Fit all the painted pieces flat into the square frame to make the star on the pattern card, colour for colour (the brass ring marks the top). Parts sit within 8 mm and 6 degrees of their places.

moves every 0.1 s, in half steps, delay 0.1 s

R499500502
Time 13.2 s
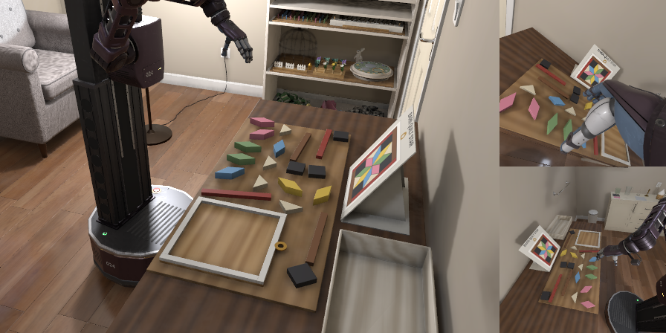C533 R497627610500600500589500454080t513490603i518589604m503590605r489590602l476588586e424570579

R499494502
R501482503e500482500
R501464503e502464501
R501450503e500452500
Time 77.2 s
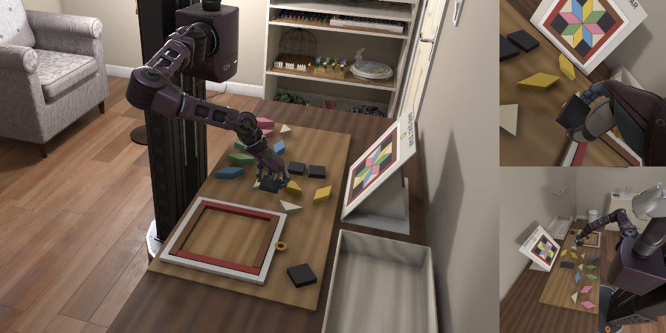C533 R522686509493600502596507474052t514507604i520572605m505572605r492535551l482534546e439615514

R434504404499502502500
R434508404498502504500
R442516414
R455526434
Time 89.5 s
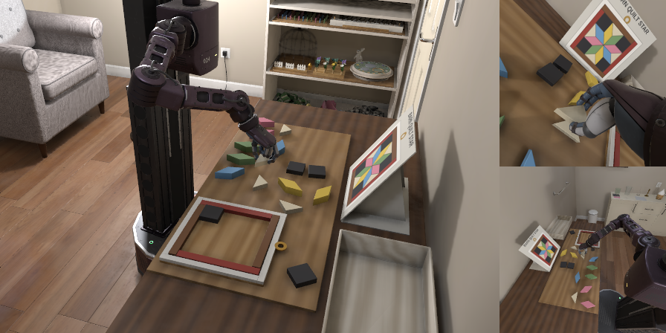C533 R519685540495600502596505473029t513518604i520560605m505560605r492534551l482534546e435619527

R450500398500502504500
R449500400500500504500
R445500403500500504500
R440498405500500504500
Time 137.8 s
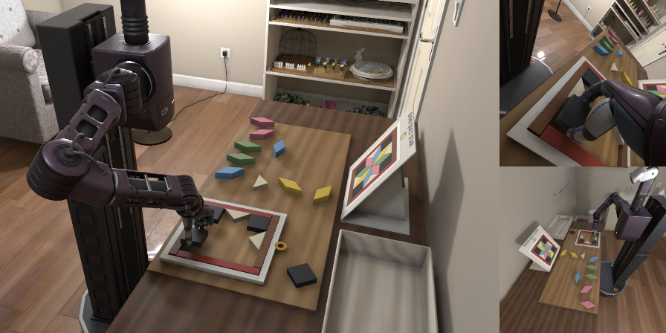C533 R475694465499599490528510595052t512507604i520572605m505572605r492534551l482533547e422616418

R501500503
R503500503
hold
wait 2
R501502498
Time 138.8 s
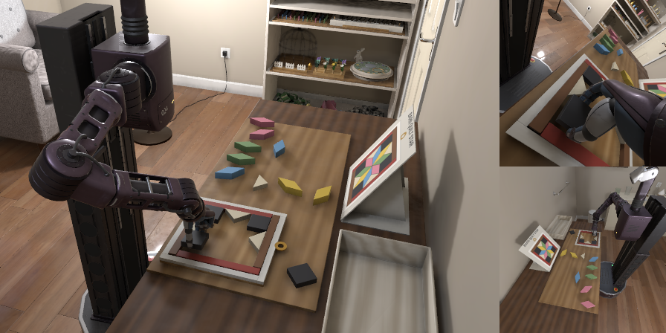C533 R476697465499599490528510595052t512507604i520572605m505572605r492534551l482533547e424617418

R501516503
R501510503
R499506502
R496504500
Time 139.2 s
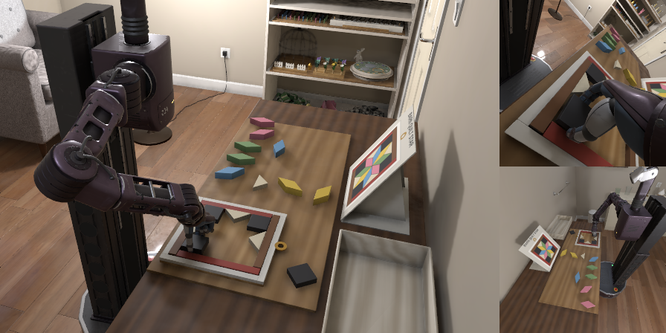C533 R476700465499599490528510595052t512507604i520572605m505572605r492534551l482533547e425617418

R491502500
R490500502
Rt501504500i500498500m499498500
Rt500501500i500499500m500499500
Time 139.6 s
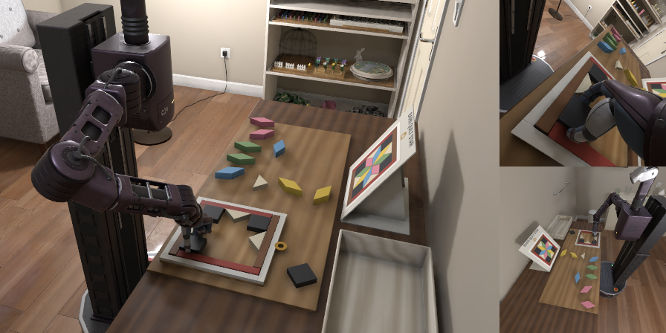C533 R474700465499599490528510595052t512507604i520572605m505572605r492534551l482533547e424617418

Rt500499500i500501500m500501500
Rt500497500i500504500m501503500
R499500502m500503500
Ri500502500
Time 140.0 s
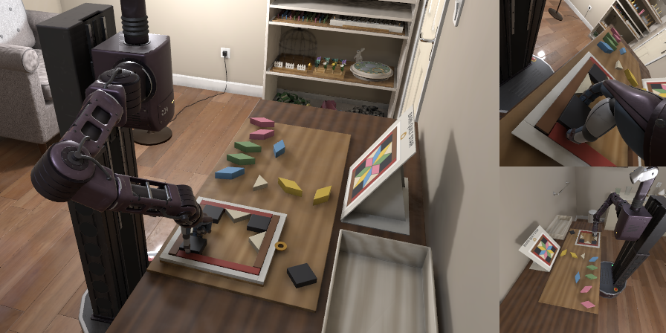C533 R474700465499599490528510595057t512505604i520575605m505574605r492534551l482533547e424617418

Rr500500502l500500501
R498500499
R497500497r500499502l500500502
R498498495r500500502
R499498497
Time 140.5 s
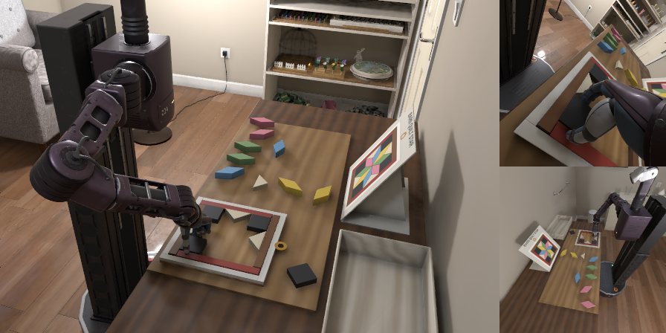C533 R473700464499599490528510595058t512504604i520575605m505575605r492533553l482533548e423617418

R501498503l500500501
R502500505r500500501l500500501
hold
hold
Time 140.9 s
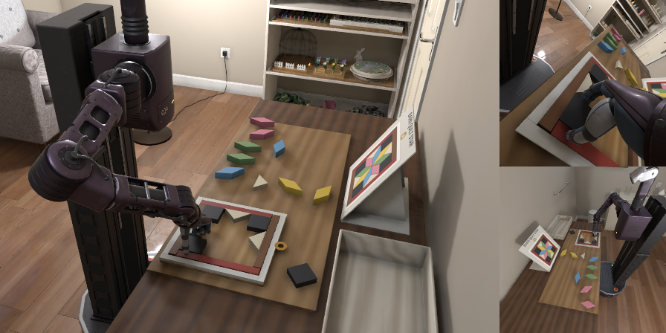C533 R474700464499599490528510595059t512504604i520575605m505575605r492534555l482533549e423617418

hold
R500486504
R499476506t501497500i500502500m500502500
R500470504
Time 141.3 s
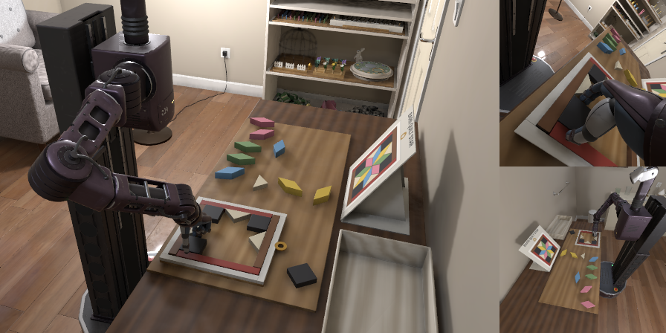C533 R474698464499599490528510596059t512504604i520576605m505576605r492534555l482533550e422617418

R505466502500504500500
R529452494500512500500t500499500
R554444483502520501500
R577454476504528500500
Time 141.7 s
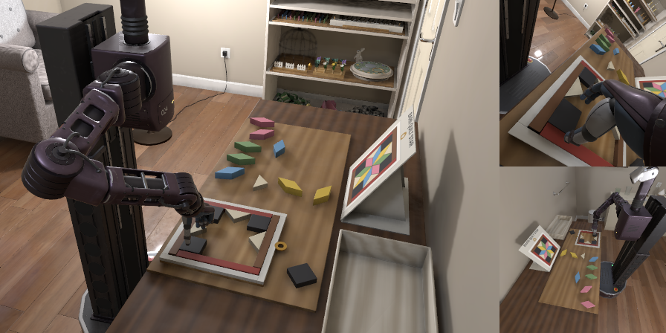C533 R479689463498599490535510593063t513501604i520577605m505577605r492534555l482533550e420616419

R589474473504534500500
R592492472503536499500
R594498472503538499500
R592500472503536497500
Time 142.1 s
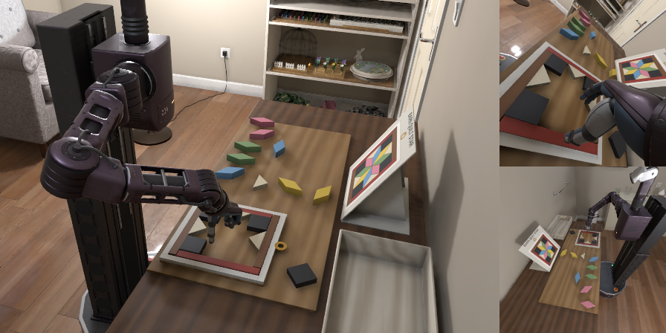C533 R497686457496600494557507582063t513501604i520577605m505577605r492534555l482533550e431615418

R593500470502536496500
R593500470502538496500
R592500472502538496500
R592500472502536495500
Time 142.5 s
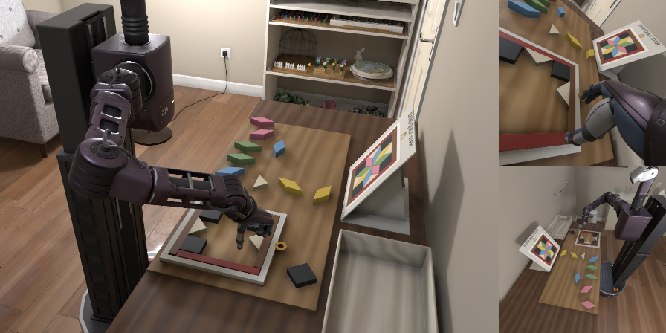C533 R516685451496600497576505565063t513501604i520577605m505577605r492534555l482533550e443615419

R593502470502536495500
R593510470500536496500
R590520471500536496500
R572530478500530496500
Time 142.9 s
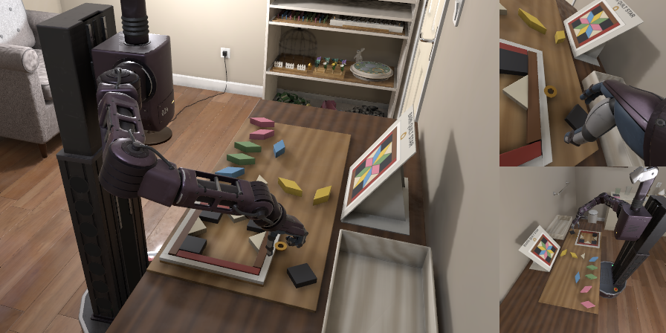C533 R535687445498600500590502544063t513501604i520577605m505577605r492534555l482533550e456617422

R549538483499520497500
R526536492499512497500
R510526498
R500514500
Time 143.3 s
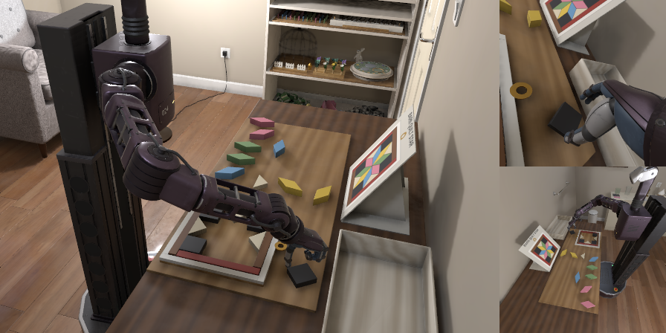C533 R542694443500600500594500535063t513501604i520577605m505577605r492534555l482533550e462620425

hold
hold
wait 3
R497498503
hold
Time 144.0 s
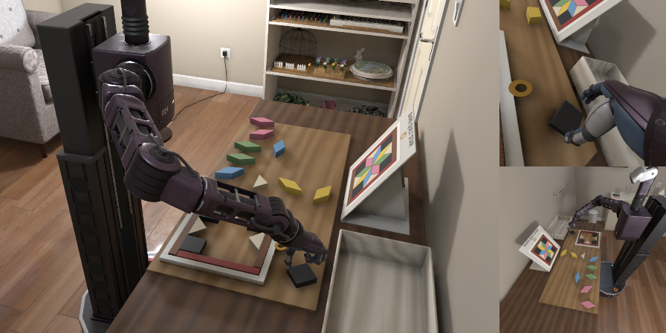C533 R542695443500600500594500535063t513501604i520577605m505577605r492534555l482533550e462621425

hold
R499498502
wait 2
R501508503
R503520503e515506507
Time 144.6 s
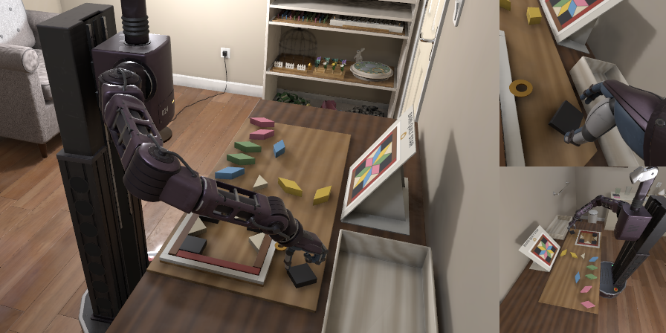C533 R542695443500600500594500535063t513501604i520577605m505577605r492534555l482533550e462621425

R503530503
R501532503
R499526502
R499516502t500506500i500495500m500495500
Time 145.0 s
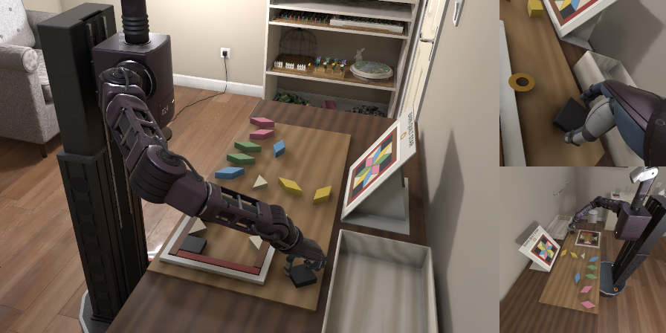C533 R542701443500600500594500535063t513501604i520577605m505577605r492534555l482533550e465624426

R499510502
R498508504i500495500m500495500
Rt500505500i500495500m500495500
Rt500501500i500495500m500495500
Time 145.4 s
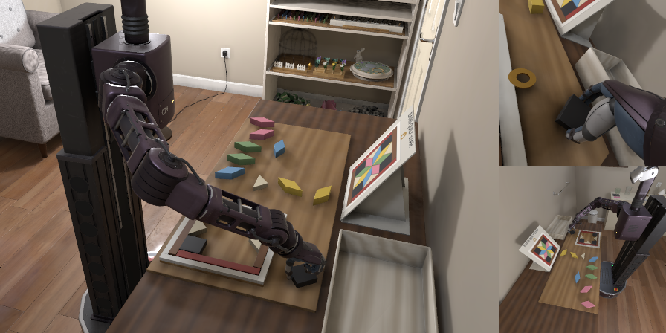C533 R542703443500600500594500535053t513506604i520572605m505572606r492534555l482533550e465625427

Rt500501500i500499500m500499500
Rt500506500i500499500m500499499r499500499l500500499
Rr499500498l500500498
Rt500507500
Ri500498500m500497500r500500498l501500498
R499494502t500505500r500501498
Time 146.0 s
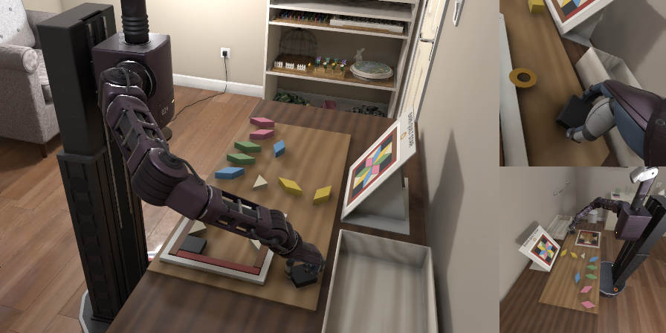C533 R542703443500600500594500535052t513507604i520572605m505572605r491534553l482533548e465625427

R499488502
R499478502
R499470502
R488454508498500504500
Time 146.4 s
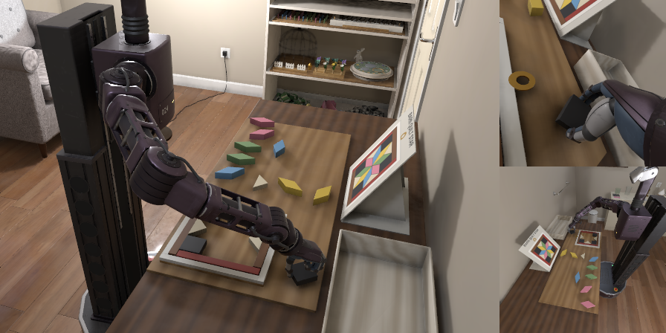C533 R542700443500600500594500535052t513507604i520572605m505572605r491534552l482533547e464623426

R468434516497502512500
R443428529494504517500
R418446540494506519500
R402470546494512519500e446472480
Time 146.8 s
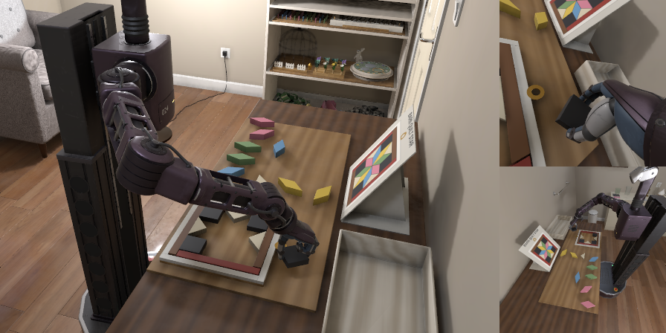C533 R532688447491600497594510532052t513507604i520572605m505572605r491534552l482533547e457614422

R395482547494520517500e441484484
R402492541498528510500e439496485
R417498533500534500500
R437502522501538492500
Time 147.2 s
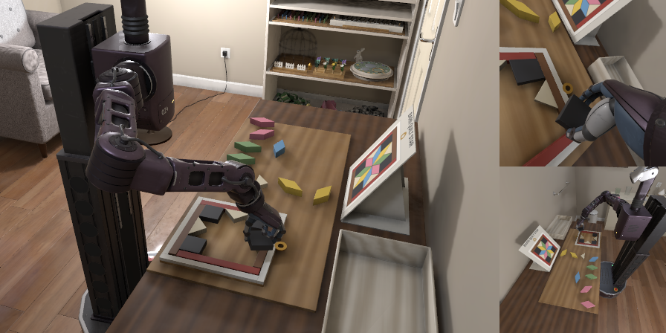C533 R512685455484599497598516515052t513507604i520572605m505572605r491534552l482533547e444613419

R457504513502540486500
R473510507500538480500
R481518502497538477500
R491522500497536477500
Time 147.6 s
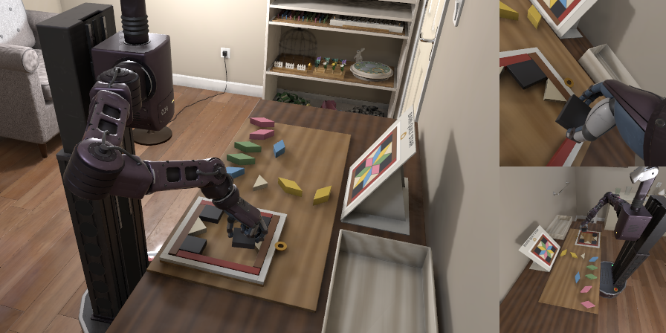C533 R506687456497600499599503488052t513507604i520572605m505572605r491534552l482533547e437617418

R496526498497530479500
R500526500497520483500
R502526501497512488500
R502518501t501505500i499497500r500500499l500501499
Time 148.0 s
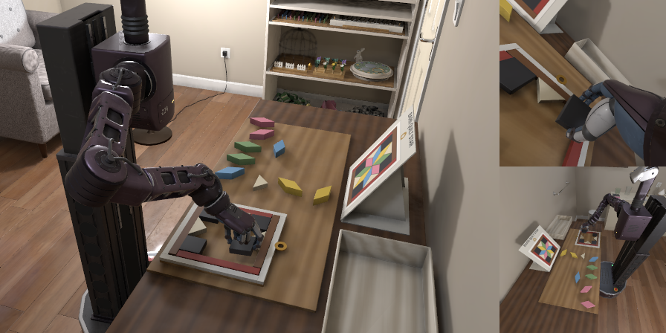C533 R506693456509600497596491472052t513507604i520572605m505572605r491534552l482533547e439621419

hold
R499502502
hold
hold
hold
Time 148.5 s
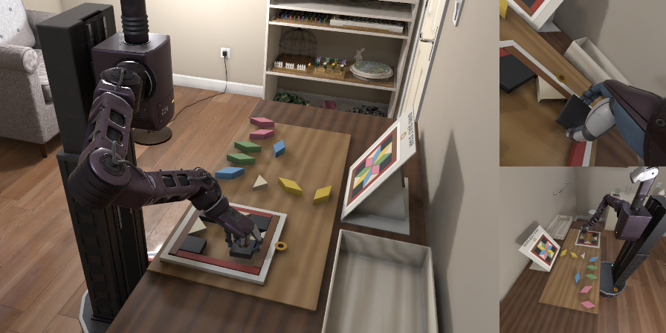C533 R506694456510599497595490471052t513507604i519571605m505571605r491534551l482534546e439621419

hold
hold
R502500501
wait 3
R499502502
R498508504499500497500
R498516504
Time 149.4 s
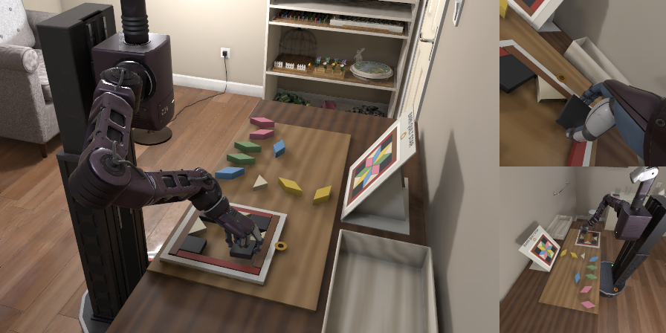C533 R506694455510599497595490471052t513507604i519571605m505571605r491534551l482534546e440622419

R499522502
R502522501
R501516503
R501510503t499505500i500498500m500498500
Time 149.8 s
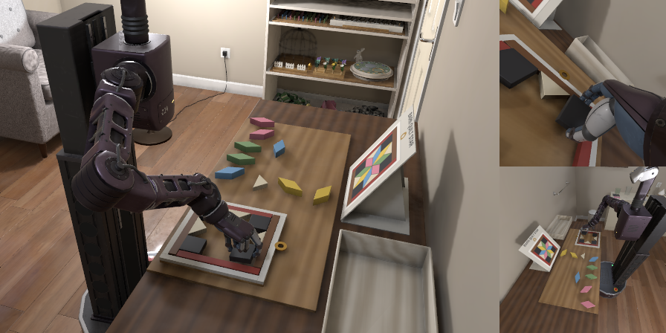C533 R506698456511599497595489471052t513507604i519571605m505571605r491534551l482534546e441623419

R499506502
R502504496
R505502494
hold
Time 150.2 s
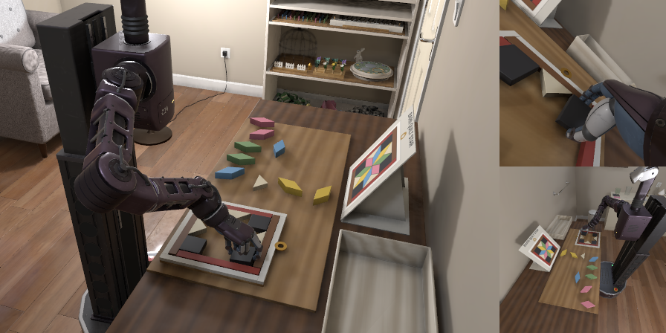C533 R506700455511599497595489471052t512507604i520571605m505572605r491534551l482534546e441624419

R502498496t500504500
Rt500501500i500499500m500499500
R500500500t500499500i500501500m500501500
Rt499497500i500504500m500504500
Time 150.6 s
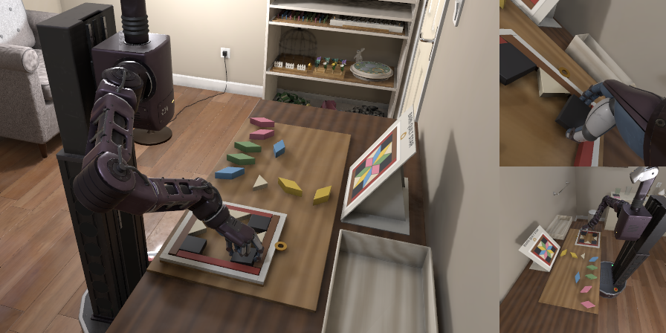C533 R507700454511599497595489472053t513506604i520571605m505571605r491534551l482534546e441624419

hold
Ri500502500
Rt500499500r500500502l500500501
R504498500l500499502
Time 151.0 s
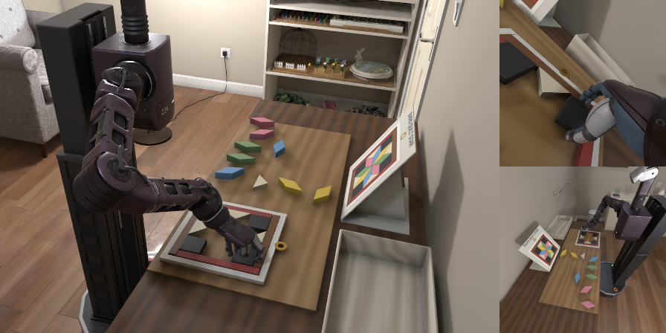C533 R507700454511599497595489471059t512504604i520575605m505575605r492534551l482534546e441624419

R507498499
R507500499r500500502l501499502
R506500501l501499502
R501498503r500500502l500500501
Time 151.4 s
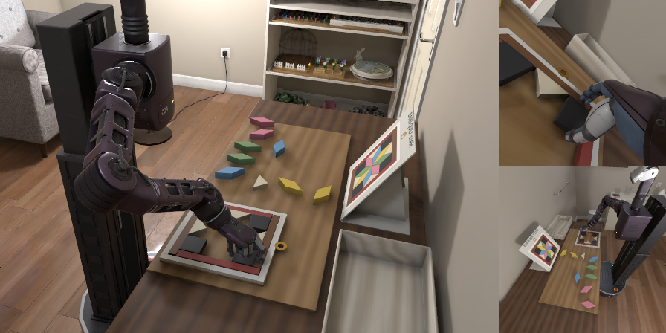C533 R508700454511599497595489471059t512503604i520575605m505575605r492534554l482533549e442624419

R497498503l500500501
hold
hold
hold
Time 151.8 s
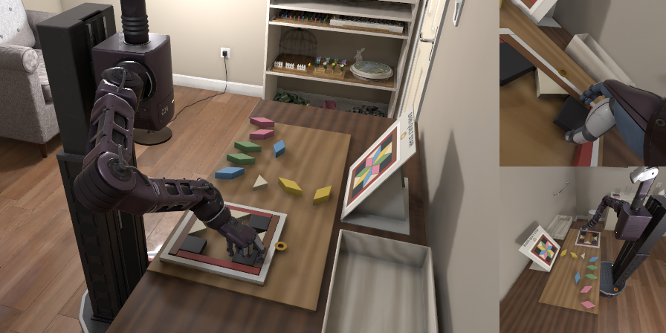C533 R508700454511599497595489471059t512503604i520575605m505575605r492534555l482533550e441624419

R498488504
R498476504501500503500t500505500i500495500m500495500
R499468502
R505464504t500505500m500495500e496482498
R526456525t500505500i500495500m500495500e524484500
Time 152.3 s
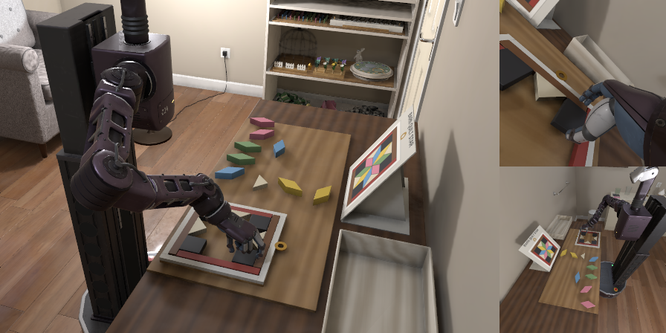C533 R507695454510599497595490471051t512507604i520571605m505571605r492534555l482533550e440621419

R551448552t500504500e563486507
R568456573501500503500i500498500
R574472584500500504500t500505500i500498500m500497500r500500498l500500499
R571488591500500504500t500501500m500498500r500500501l500500501
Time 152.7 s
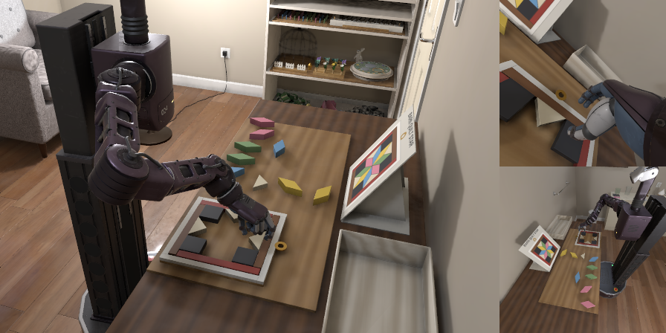C533 R518686465509600498595491471043t512511604i520567605m505567606r492534555l482533550e457620423

R564496597501500503500i501500500m500500499e616508555
R555498602501500503500i500501500m500501500e610506563
R548498607501498503500i500501500e610488576
R536498613501498503500e609470589
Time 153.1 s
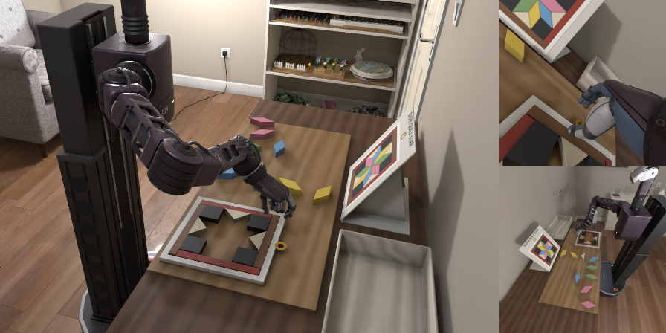C533 R530686484506600498596494471042t512512604i520567605m505566605r492534556l482533550e480620436

R525498615501500503500e602456599
R508500613500500504500e590454607
R494498614500500504500
R479498614
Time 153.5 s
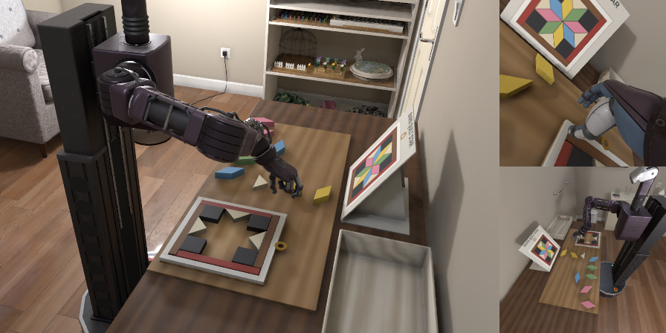C533 R534686507503600499596496472042t512512604i520567605m505567605r492534556l482533550e499613457

R467502610503500503500
R456508607e547422647
R451518598500500504500e535440645
R454526576498500504500e518498596
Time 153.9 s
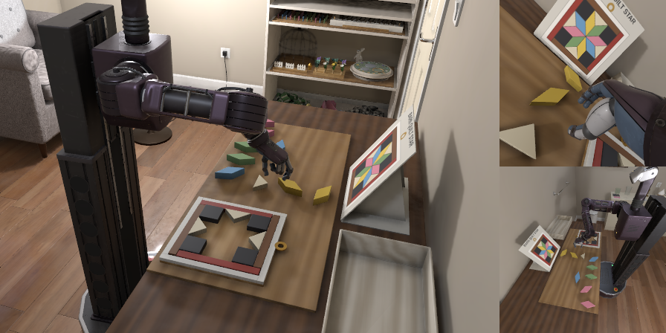C533 R527687529502600500596498472042t512512604i520567605m505567605r492534556l482533550e508604484

R462534555e509538552
R478532529e505532533
R490524513
R496514505
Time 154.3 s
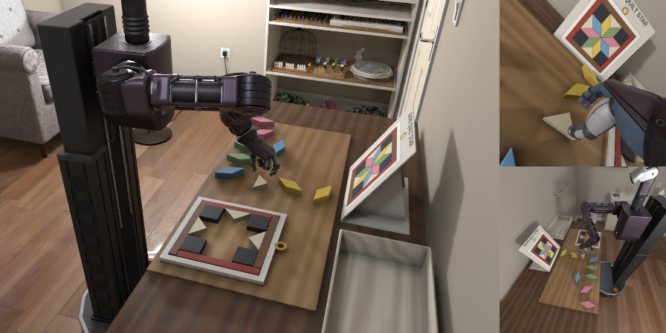C533 R520693539500600500596500472042t512512604i520567605m505567605r492534556l482533550e509611492

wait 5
R497500501
hold
hold
hold
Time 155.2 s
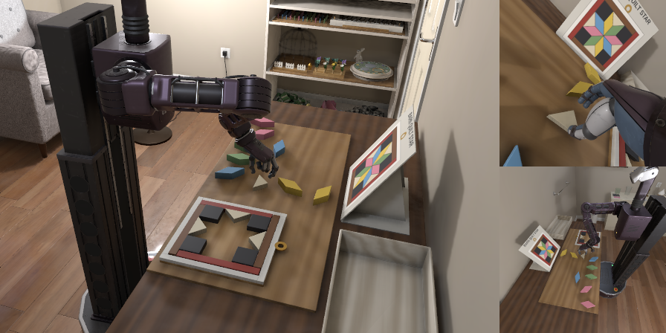C533 R520694539500600500596500472042t512512604i520567605m505567605r492534556l482533550e509612492

R499510502
R499522502
R499530502
R499532502
R500526500e498530495
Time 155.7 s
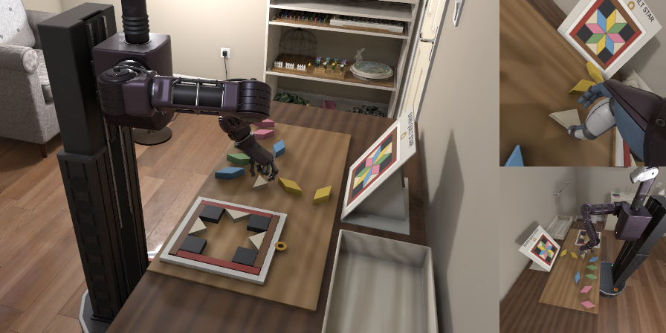C533 R520699539500600500596500472042t512512604i520567605m505567605r492534556l482533550e509616493

R498518499t500505500i500495500m500495500
R498512499
R499510502t500505500i500495500m500495500
Rt500504500i500495500m500494500
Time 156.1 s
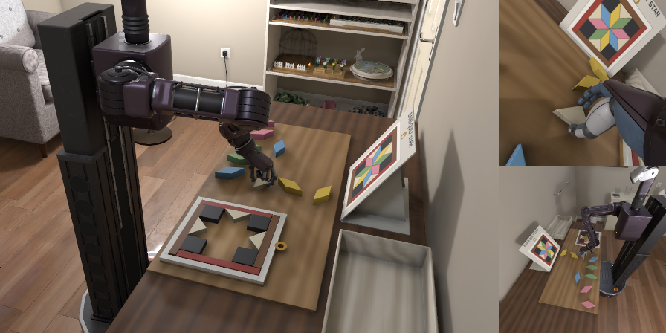C533 R520703539500600500596500472034t513516605i520563605m505562605r492534556l482533550e508620492

Rt500504500i500495500m500494500
Rt500499500i500494500m500499500
R497500501t500504499i500498499m500499499r500500499l500500499
Rt501506499m500499499r500500498l501500498
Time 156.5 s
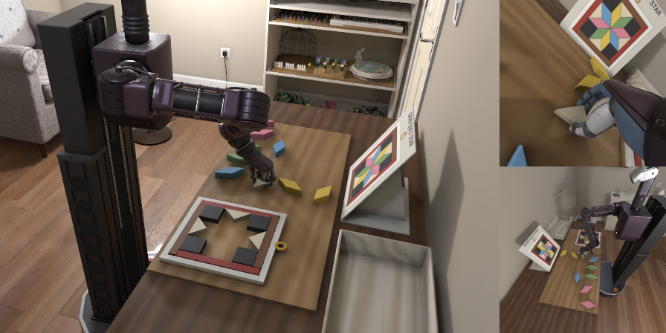C533 R520703539500600500596500472031t512516605i520558606m505559606r492534556l482533550e508620492

Rt501508499m500497499
Ri499498500r500500498l501500498
R499496502t500505499i499497500r500500498l500500498
R499488502r500500498
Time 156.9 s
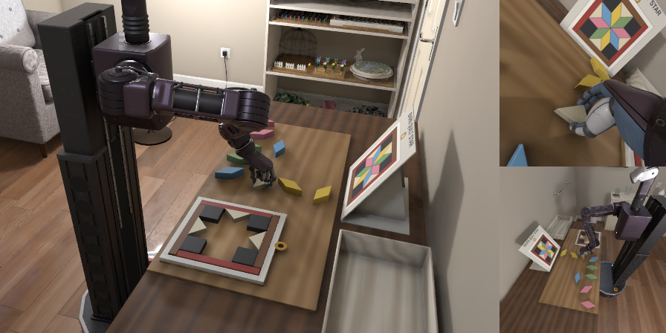C533 R520703539500600500596500472029t513518604i520560605m505560605r492534554l482533548e508620492

R499478502e503476499
R500470500e503468499
R495452491501498503500
R492426474503498508500r500501499l500501499
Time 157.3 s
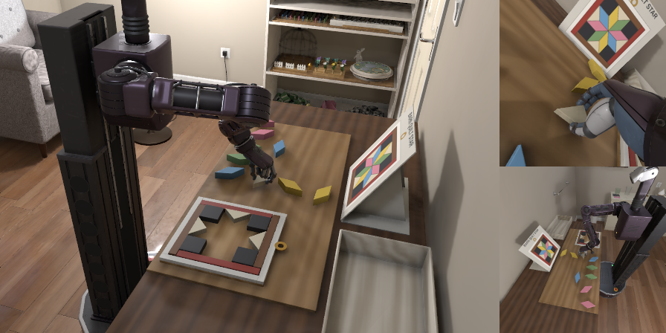C533 R520698539500600500596500472029t513517604i520559605m505559605r492534552l482533547e509614491

R482422448504494515500e488400440
R473442420504488520500e476406412
R466466401503480521500e462434386
R461484392503472521500
